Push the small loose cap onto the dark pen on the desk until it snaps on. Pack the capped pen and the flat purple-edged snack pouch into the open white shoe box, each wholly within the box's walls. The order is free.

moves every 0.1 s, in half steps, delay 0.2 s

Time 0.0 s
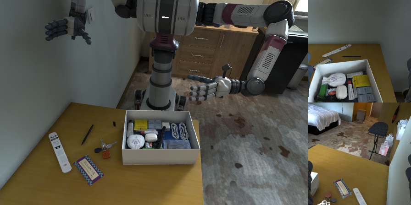C539 R419570434515507401404476484126t500425645i523574647m500574647r477574647e434490496 L545602409401507510511510599126t500576645i523426647m500426647r477426647e630543453

hold
Ri500503499r500503499
Ri500511495r500511495
Ri500517491r500517491
Ri500521487r500521487
Ri500516489r500516489
Ri500511492r500511492
Ri500507495r500507495
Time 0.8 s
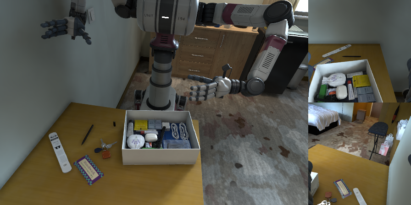C539 R419570434515507401404476484126t500425645i523593637m500574647r477593637e434490496 L545602409401507510511510599126t500576645i523426647m500426647r477426647e630543453

hold
Rt500501500i500502498m500499500r500502498 Lt500499500i500501500m500501500r500501500
R504506494504502498500t500509500m500491500 L492504504498498496500t500491500i500509500m500509500r500509500
R508516482508504496500t500512500m500488500 L478512508494496492500t500488500i500512500m500512500r500512500
R514534470516506492500t500511500m500489500 L458522514490492486500t500489500i500511500m500511500r500511500
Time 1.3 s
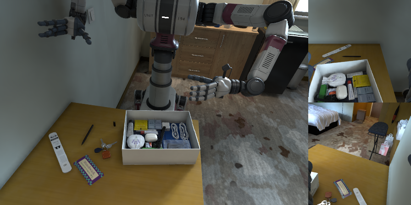C539 R419570434515507401404476484126t500425645i523601631m500573647r477601631e434490496 L545602409401507510511510599126t500575645i523427647m500427647r477427647e630543453

R516556458526510488500t500509499m500490499 L438530520486488478500t500491500i500511500m500511500r500511500
R514572454532514486500t500507499m500489499 L424534523482484474500t500493500i500511500m500511500r500511500
R512576456534514488500t500506500m500489500 L420532525480482472500t500494500i500511500m500511500r500511500
R510578458534512490500t500507500m500488499 L418532527480482470500t500494500i500511500m500511500r500511500
R508576460536512492500t500507500m500487495 L414532527480482470500t500493499i500511500m500511500r500511500
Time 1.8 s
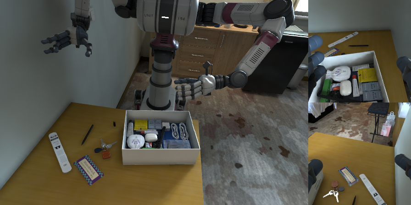C539 R422585424508529404401489489094t500441645i523598633m500552646r477598633e442493488 L528610413404527496502522598094t500559646i523447647m500447647r477447647e629540453

R506568466532512494500t500508500m500488490 L418530525484486474500t500492499i500511500m500511500r500511500
R504554474528510496500t500509500m500487486 L432524526488490476500t500491500i500511500m500511500r500511500
R502544480524508496500t500509498m500489489 L440520522490490478500t500490500i500512500m500512500r500512500
R502544478524506496500t500509495m500490494 L438518518492488478500t500490500i500512500m500512500r500512500
R502554474530508496500t500510492m500490498 L424522515492486474500t500490500i500512500m500512500r500512500
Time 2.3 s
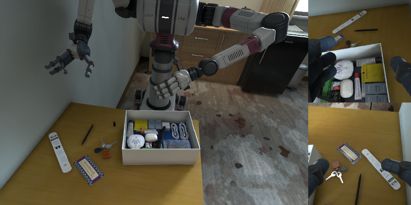C539 R424601416502551414400496496066t500450645i523598633m500533635r477598633e448498481 L510618419413546482499534594070t500550645i523462647m500462647r477462647e629553450

R502560468536508496500t500510488m500494499 L410522515494486470500t500491500i500507500m500507500r500507500
R502562470538508496500t500512488m500494500 L406522517498488466500t500489500i500506500m500506500r500506500
R504558472536508496500t500510491m500495500 L410518515504490464500t500488500i500505500m500505500r500505500
R504556474538508496500t500508496m500496500 L420514513508492464500t500488500e364462461
R504552472538508496500t500506499 L430512512512494464500t500498499e372460475
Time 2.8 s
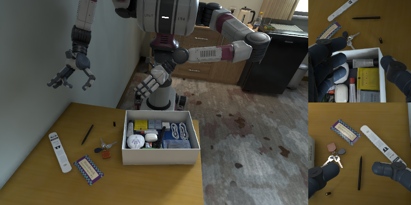C539 R424616409499574432400500502037t500467632i523598633m500522631r477598633e450502476 L489624424430566472499538593043t500536645i523475647m500475647r477475647e611571442

R502548472538506496500t500505500 L438510508516494464500t500491497i500505498m500505498r500505498e378460487
R500540472536506498500t500503500m500499499 L442506504518496466500t500494500i500500499m500500499r500500499e386462497
R494534474536506498500t500505499i500503497m500494497r500503497 L448502502518496466500t500492498i500503499m500503499r500503499e394472503
R500532478538506498500t500505500i500505496m500499500r500505496 L456498498518498468500t500489497i500505499m500505499r500505499e400482509
R504528478540506496500t500502500m500498500 L462496496520498468500t500500501i500499501m500499501r500499501
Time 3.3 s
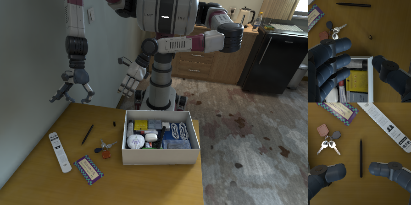C539 R425630402497593463400501509025t500475629i523598633m500517630r477598633e419518477 L471627426459589481504523597027t500524644i523480646m500480646r477480646e573560436

R508520478538504496500t500505498i500502498m500494498r500502498 L466492494520498470500t500502502i500497501m500497501r500497501
R508514484534504496500t500502500i500503497m500502501r500503497 L472492494520498472500t500504502
R508504486528504496500i500503497r500503497 L480492492516498476500
R508498488520502498500i500504496r500504496 L488492492512498484500
R506498494512500498500 L494494494506498490500i500499500m500499500r500499500
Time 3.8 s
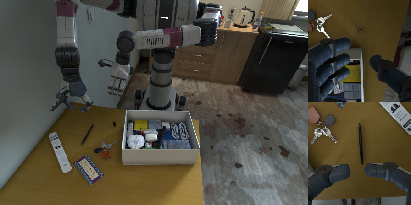C539 R426635398499600492401500514018t500480628i523599633m500515629r477599633e418533470 L463625425482598497507504600026t500523645i523479646m500479646r477479646e554558440

R504498498
hold
L500500500
hold
hold
R498508500i500504496r500504496e496510498 L500506500
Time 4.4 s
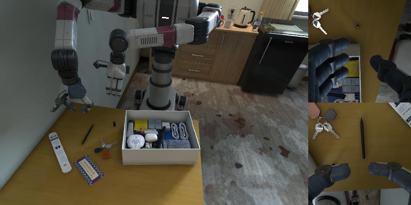C539 R427635396500600500401500514021t500480629i523598633m500518631r477598633e421538466 L462625424488599501506500600027t500523645i523478647m500478647r477478647e546558443

R498520500e484530500 L500520500e502516496
R500536500502500500500e476548502 L500536500502500500500e502532492
R500550500e474560500 L498548498e502544488
R500560500502500500500i500504496r500504496e474564496 L500556498e502550484
R500558500e476560496 L500556500e502550482
R500546500e478548496 L500546500502500500500e504544480
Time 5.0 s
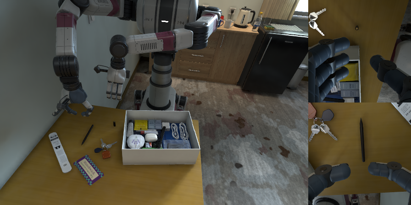C539 R427642397500600501401500514021t500480629i523598633m500518631r477598633e417547466 L462631424488599501506499600027t500523645i523478647m500478647r477478647e546564441

R500544500r500506494e478544494 L500544500e504542478
R500546500i500504496e478546492 L502546500e504544476
R500546500502500500500e478546492 L500544498e504544476
R500540498r500504496e478540492 L500542498e502540474
R500542500e476542492 L500542502e502542472
